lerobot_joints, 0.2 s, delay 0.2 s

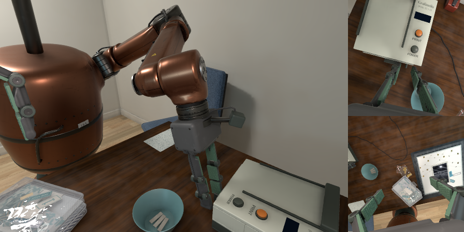R joints 137 63 -94 88 123 -97 52, 678 -202 1018, 0 0 -100, 0 -100 0, 138. L joints 124 49 -107 88 102 -64 68, 803 132 811, 25 3 -97, 12 -99 0, 36. Torso joints 168. Camera 982 -136 1142, -67 62 -41, 69 72 -4
{"right_j1.pos": 136.6, "right_j2.pos": 63.3, "right_j3.pos": -94.1, "right_j4.pos": 88.1, "right_j5.pos": 123.2, "right_j6.pos": -96.7, "right_j7.pos": 52.0, "right_grip.pos": 100, "left_j1.pos": 124.1, "left_j2.pos": 48.6, "left_j3.pos": -107.3, "left_j4.pos": 87.8, "left_j5.pos": 102.0, "left_j6.pos": -64.0, "left_j7.pos": 67.9, "left_grip.pos": 26, "t1.pos": 167.7}

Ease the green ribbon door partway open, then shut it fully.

{"right_j1.pos": 137.1, "right_j2.pos": 63.4, "right_j3.pos": -93.9, "right_j4.pos": 88.1, "right_j5.pos": 123.4, "right_j6.pos": -97.1, "right_j7.pos": 52.1, "right_grip.pos": 100, "left_j1.pos": 127.7, "left_j2.pos": 50.2, "left_j3.pos": -108.0, "left_j4.pos": 90.3, "left_j5.pos": 104.0, "left_j6.pos": -65.2, "left_j7.pos": 68.4, "left_grip.pos": 26, "t1.pos": 164.4}
